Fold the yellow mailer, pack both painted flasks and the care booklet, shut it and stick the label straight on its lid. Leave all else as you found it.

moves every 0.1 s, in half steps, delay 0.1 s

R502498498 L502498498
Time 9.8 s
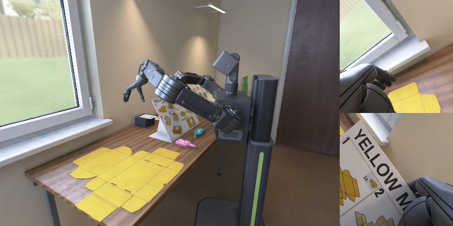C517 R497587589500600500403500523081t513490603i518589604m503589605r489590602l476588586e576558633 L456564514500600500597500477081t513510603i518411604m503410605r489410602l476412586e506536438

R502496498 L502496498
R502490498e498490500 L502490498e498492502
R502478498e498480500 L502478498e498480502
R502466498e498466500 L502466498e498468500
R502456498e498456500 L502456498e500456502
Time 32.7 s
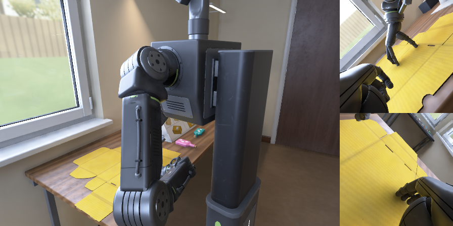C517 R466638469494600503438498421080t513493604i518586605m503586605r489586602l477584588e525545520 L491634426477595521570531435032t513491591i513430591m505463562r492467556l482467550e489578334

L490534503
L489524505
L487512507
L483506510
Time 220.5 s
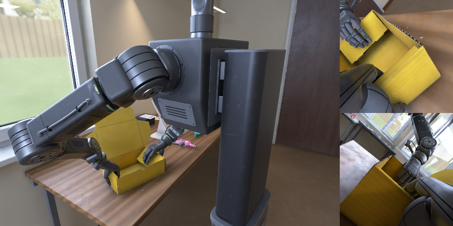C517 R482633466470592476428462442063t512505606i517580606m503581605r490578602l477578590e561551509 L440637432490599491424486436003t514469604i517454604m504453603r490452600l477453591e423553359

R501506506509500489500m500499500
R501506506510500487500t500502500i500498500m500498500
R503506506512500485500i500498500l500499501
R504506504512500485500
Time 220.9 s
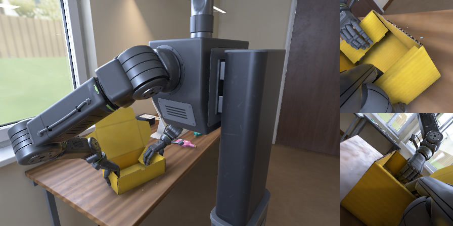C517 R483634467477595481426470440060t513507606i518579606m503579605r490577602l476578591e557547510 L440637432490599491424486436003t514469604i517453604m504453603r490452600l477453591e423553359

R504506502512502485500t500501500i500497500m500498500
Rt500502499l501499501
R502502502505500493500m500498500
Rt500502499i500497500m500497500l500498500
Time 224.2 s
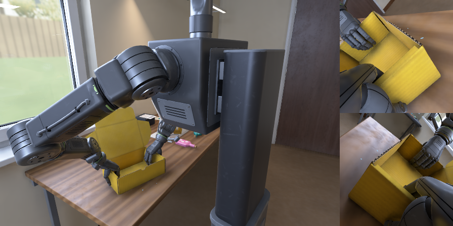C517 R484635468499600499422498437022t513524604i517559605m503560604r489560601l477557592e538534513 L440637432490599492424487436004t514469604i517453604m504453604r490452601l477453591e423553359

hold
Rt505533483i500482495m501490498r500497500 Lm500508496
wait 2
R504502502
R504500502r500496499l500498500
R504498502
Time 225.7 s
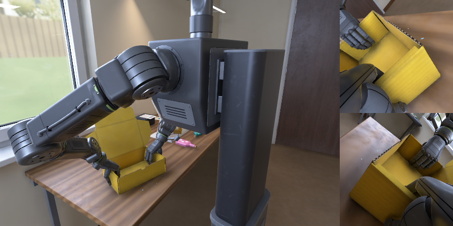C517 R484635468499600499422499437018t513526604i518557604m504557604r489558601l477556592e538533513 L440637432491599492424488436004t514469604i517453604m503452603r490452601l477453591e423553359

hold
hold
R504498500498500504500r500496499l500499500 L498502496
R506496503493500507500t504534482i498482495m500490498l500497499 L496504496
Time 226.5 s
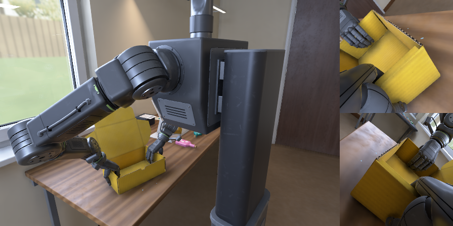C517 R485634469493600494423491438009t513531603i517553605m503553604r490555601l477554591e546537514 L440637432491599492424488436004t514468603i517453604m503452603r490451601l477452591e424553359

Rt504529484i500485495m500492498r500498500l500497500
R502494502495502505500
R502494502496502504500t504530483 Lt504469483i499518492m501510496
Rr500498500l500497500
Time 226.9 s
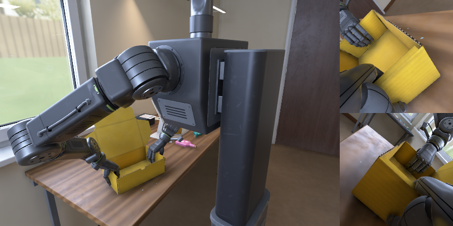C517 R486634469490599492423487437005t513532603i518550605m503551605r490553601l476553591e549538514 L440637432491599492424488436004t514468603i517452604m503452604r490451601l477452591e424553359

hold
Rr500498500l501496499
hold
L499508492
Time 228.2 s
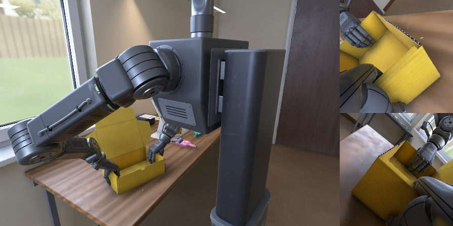C517 R485636469489599491423485438006t513531604i518549605m503550605r490550602l477552591e549540513 L440637432490599492424487436003t513468604i516453604m505452604r490451601l477452591e424553359

R496522496t500507498
R496524496t501508498i500497499m500498500l501500500
Rm501498499
Rt501508498
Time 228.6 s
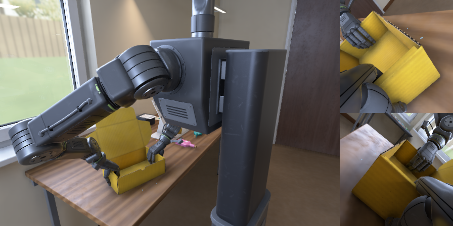C517 R485637469488599491423485438006t513529604i518548605m503548605r490550602l477552591e549542512 L440637432490599492424487436003t513468604i516453604m504452604r490451601l477452591e424553359

Rl500501500
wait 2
R498510496t500504499i500499500 L498502498t502483493i501509496m500505498r500501500
R496502496t500501500i500501500l500499500 L500500498t500501500i500501500m500501500r500501500
R496500496t500499500m500501500r500501500l500501500 L500500498i500499500m500499500r500499500l500499500
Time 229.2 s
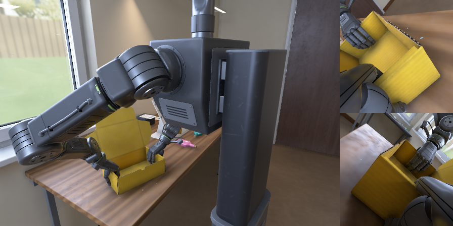C517 R485637469488599490423484438007t513528605i518547605m504548604r490550602l477553591e549542512 L440637432490599492424487436004t513469604i516452604m505452604r490451601l477452591e424553359

Rt500499500i500502500m500502500r500502500 L500500498t500501500i499498500m500498500r500498500l500498500
Rt500499499i500503500m500503500r500503500l500503500 Lt500501500i499498500m500498500r500497500l500497500
R500496496500500498500t500498499i500503500m500504500r500504500l500503500 L502492498t500502500i499497500m500497500r500497500l500496500
R500462498505500495500t500493500i500509501m500509501r500509500l500509500 L502462496505498495500t500510500i500490501m500490501r500491501l500492501
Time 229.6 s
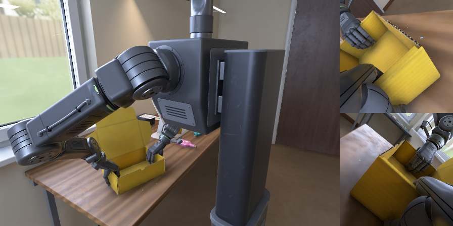C517 R484637468488599490423484438012t513525605i518550605m504550604r490552602l477555591e549542512 L440637432490599491424487436009t513472604i515450604m504450604r490449601l477450591e423553359

R502422498509498489500t500486500i500514501m500514501r500513501l500511500 L501424492511498489500t500518500i501485501m500490501r500489501l500485501
R508390503512500487500t500482500i500518501m500515501r500517501l499517501 L500394486514496485500t500520499i501482500m499486501r500485501l498482501
R517382508512500487500t500482500i500519500m500516501r500514501l500517499 L498388480512496487500t500518500i501482500m499485501r500483501l499483499
R522410515507500489500t500483500i500519500m500519500r500517500l501516496 L501410478507496491500t499516500i502482500m499481501r500479500l501485497
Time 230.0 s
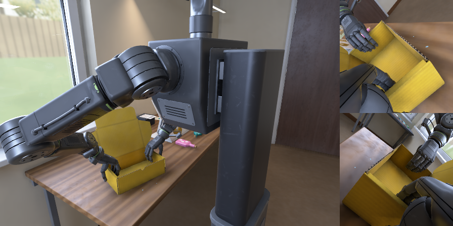C517 R485624469493600495422491438044t513510605i518567606m504566605r490568603l476571592e545525516 L440625431496600497425495435043t513490604i516433605m504436605r490435602l476433593e421547351

R524444521505498493500t500484499i500518499m500520500r500518499l501513494 L503440478505496493500t499515500i502484500m500480500r500481500l501487496
R522472523503498494500l500508496e504454504 L503462478i501491500m500487500r500489499l501491497
R519482524e522478505 L503474478502498496500t500505500m500494499e497480473
R519486524r500502500e524484503 L503476476502498496500l500497498
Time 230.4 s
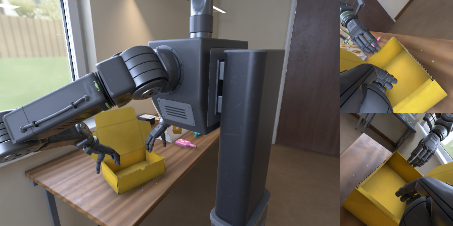C517 R488615472497600498422496437081t512492604i518587605m504587606r490587602l477584588e546515517 L440614427499600500426499433080t512507604i518414605m503415606r489414602l477417588e420543344

R519484524502498498500e532492504 L503476476502498496500
R525486529502498498500e544494505 L501474470502496496500e502488486
R534488538502496498500e576514505 L503474458502494496500
R541490549500496498500e607534500 L506472446504492496500
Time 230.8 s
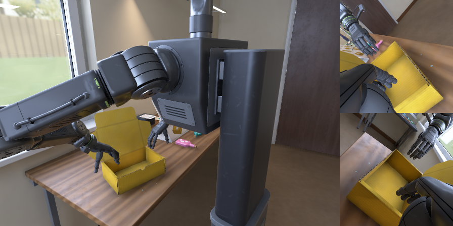C517 R492612477498600499423498437081t512491604i518588605m504588606r490588602l477585587e554514518 L440610423501600501427502432080t512507604i518415605m503414605r489414602l477417589e421539339

R550488558500494498500e622542494 L506472434504492496500
R562486574500494498500e629546483 L507466420505490495500
R570490591502494498500e620540476 L509462404505488493500
R573500603502494498500 L508456396507488493500
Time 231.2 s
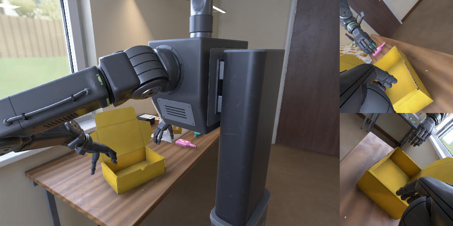C517 R500610488499600499424499435081t512491604i518588605m504588606r490588602l477585587e575521516 L441605412504600504431505428080t512507604i518415605m503414605r489414602l477418589e424533325

R572512609502492498500 L510458400507488493500
R568522609500490498500 L506470430
R566528610500490498500
R563532612500490500500
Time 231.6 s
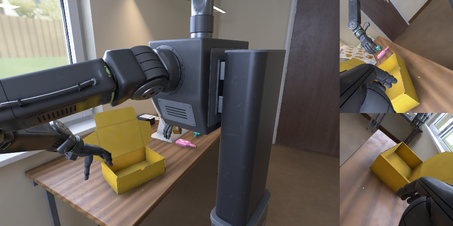C517 R512612506500600500428500431081t512491604i518588605m504588606r490588602l477585587e584524513 L442599397506599508436510424080t512507604i518415605m503414605r489414602l477418589e431524313

R562534610502488500500 L500500498
R557540601502484500500e471522507
R547542584502480500500
R530532554502484500500
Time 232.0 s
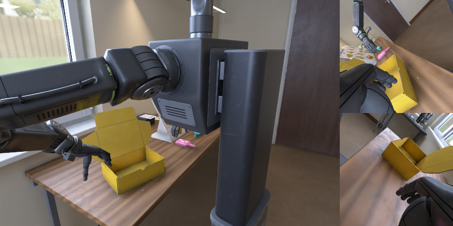C517 R521618522500600499432499427081t512491604i518588605m504588606r490588602l477585587e583526513 L442599397507599508436511424080t512507604i518415605m503414605r489414602l477418589e431524313

R515518526502490498500
hold
hold
R500500498
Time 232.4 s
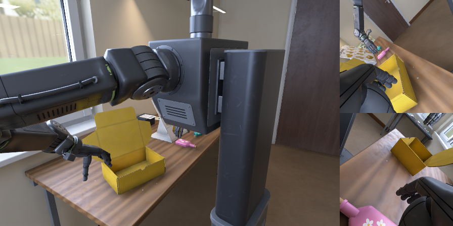C517 R524622529500600499437499422081t512491604i518588605m504588606r490588602l477585587e579529514 L442599397507599508436510424080t512507604i518415605m503414605r489414602l477418589e431524313

hold
R500518500500498500500
R502544500500496500500
R504564500500494500500
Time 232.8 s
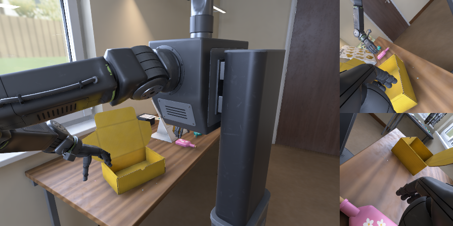C517 R524623529500600500438500422081t512491604i518588605m504588606r490588602l477585587e577531514 L442599397507599508436510424080t512507604i518415605m503414605r489414602l477418589e431524313

R504570500502494500500
R504562498
R502548498
R502530498
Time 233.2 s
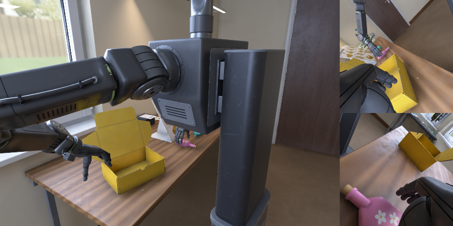C517 R525634529500600500440500420081t512491604i518588605m504588606r490588602l477585587e572538513 L442599397507599508436510424080t512507604i518415605m503414605r489414602l477418589e431524313

hold
hold
R500500498
hold
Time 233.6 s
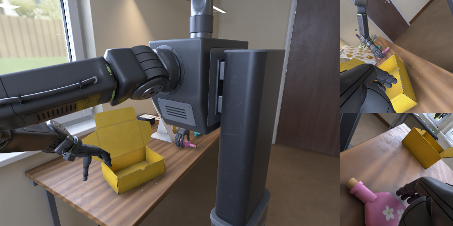C517 R525637529500600500440500420081t512491604i518588605m504588606r490588602l477585587e571540513 L442599397507599508436510424080t512507604i518415605m503414605r489414602l477418589e431524313

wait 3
R502498498
hold
hold
R502498498t500502500l500499500
Rt500509501i500494501m500495500r500494500l500495503
Rt500514501i500488501m500489500r500488500l500490504
Rt500514501i500489500m500489500r500488500l500489503
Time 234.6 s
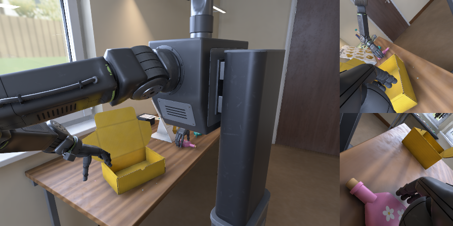C517 R525637529500600500440500420080t513494604i518586605m504587606r490587602l477582589e571540513 L442599397507599508436511424080t512507604i518415605m503414605r489414602l477418589e431524313

Rt500511500i500491500m500489500r500488500l500491502
Rt500499500i500496500r500496500l500496500
Rt501511499i500496500m500499499l500502500
Rt501528496i500489500m500497499r500498500
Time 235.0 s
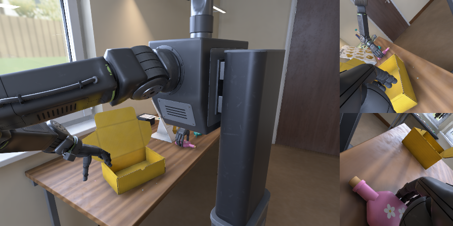C517 R525637529500600500440500420057t513504605i518574606m504574606r490574602l477571592e571540513 L442599397507599508436510424080t512507604i518415605m503414605r489414602l477418589e431524313

Rt503542490i499483499m500493499r500495500
Rt502537490i499481498m500491499
Rt502538489i499476497m500487498r500493500l500497500
Ri500476497
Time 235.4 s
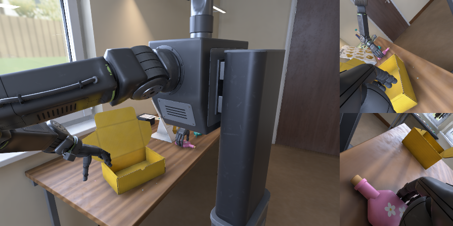C517 R525637529500600500440500420053t514510605i517575606m503575605r489575602l477574592e571540513 L442599397507599508436510424080t512507604i518415605m503414605r489414602l477418589e431524313

Rt501537489
Rt501535490i500478498m500488499
Rt500531492i500482498m500490499r501494500
Rt499527494i500484499m501491499r501495500
Rt499525495i500485499m501492499
R502482500t499523496i500486499m501493499r500496500
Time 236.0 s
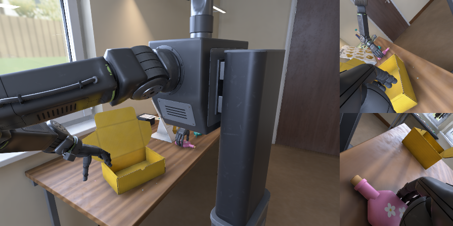C517 R525637529500600500440500420054t513508605i517574605m503575605r490574602l477571592e571540513 L442599397507599508436510424080t512507604i518415605m503414605r489414602l477418589e431524313

R502456498t499521497i500487500
R497428488500504500500i500488500
R494408467500510500500t499524496i500487500
R484406444500516502500t500530494i500484499m500492500r501495500
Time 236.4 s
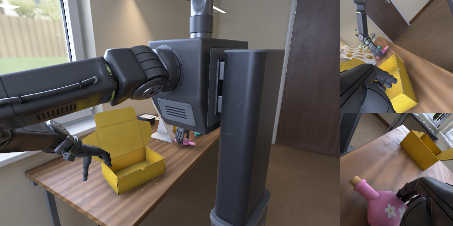C517 R525630528500600500439501421054t512508605i518574605m504574605r489574602l477571592e577533513 L442599397507599508436510424080t512507604i518415605m503414605r489414602l477418589e431524313

R477412425498518502500t502537490i500480498m500489499r501494500
R464432407498518502500t502539489i500479498
R456450396498518500500t503540488i499477497m500487498l500498500
R447464387498516500500
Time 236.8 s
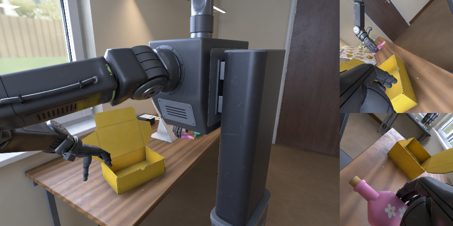C517 R521616516500600501432501427053t512508605i518574606m504574605r490575602l477571592e587525512 L442599397507599508436511424080t512507604i518415605m503414605r489414602l477418589e431524313

R445470383498516502500t502537489i499478497m500488498e496488504
R437478384498512502500t502533492i500481498m500489499r500495500
R426486393500508502500t501529494i500483499m500490499
R415494398500506502500t501526495i500486499m500491499r500496500
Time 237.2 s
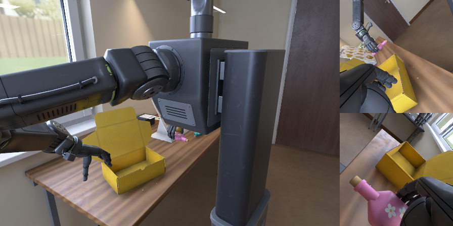C517 R511612497501600500426501433053t512508605i518574605m504574605r490574602l477569592e584524513 L442599397507599508436510424080t512507604i518415605m503414605r489414602l477418589e431524313

R411498403t501523496i500487499m500492499
R409498403498504502500t501521497i500488499m500493499e395510520
R409498403498504502500t500520497r500497500
R406500407t501524496i500487499
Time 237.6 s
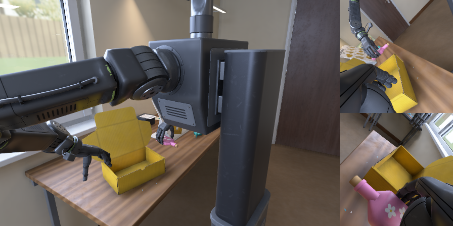C517 R495612482501600500424501435054t512507604i518574605m504574605r490574602l477569592e567526517 L442599397507599508436510424080t512507604i518415605m503414605r489414602l477418589e431524313

R399502414t501528495i499485499m500492499r500496500
R395504419500502502500t502531493i499483499m500491499
R392506421t502533493i500482499m500490499r500495500
R392506425
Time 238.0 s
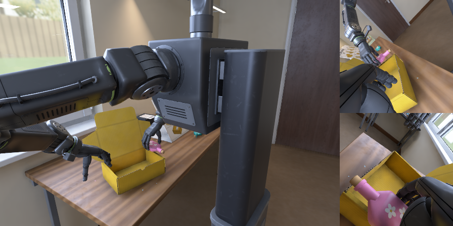C517 R479613467501600500423500436054t512508604i517574605m503574605r489574602l477569592e548532515 L442599397507599508436510424080t512507604i518415605m503414605r489414602l477418589e431524313

R392506425e386534463
R394506425e386530455
R392506425e387526447
R414504440t501531493
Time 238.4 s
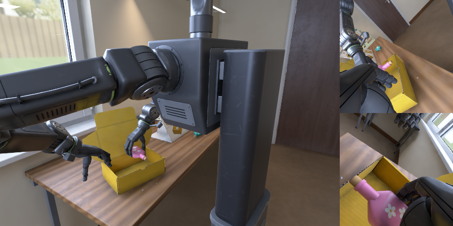C517 R460614455501600500423500436053t512508605i518574605m503574605r489574602l477569592e529538508 L442599397507599508436511424080t512507604i518415605m503414605r489414602l477418589e431524312

R448500464
hold
Rt501530494i499483499m500491499
hold
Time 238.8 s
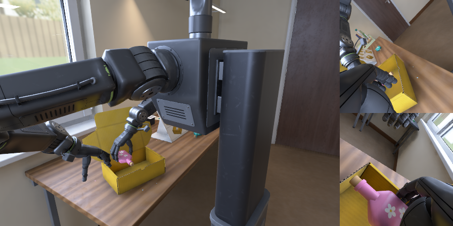C517 R451614448500600500423500436053t512508604i518574605m503574605r489574602l477569592e522539505 L442599397507599508436511424080t512507604i518415605m503414605r489414602l477418589e431524312

hold
R502500500
hold
R504500500
